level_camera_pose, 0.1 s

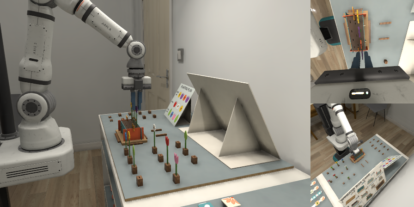R -79 206 905, -2 100 0, 95 2 30, 12. Camera 359, 0 21 98, 100 1 0
R480552476498600500595502530012

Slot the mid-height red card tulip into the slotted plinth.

R480548476
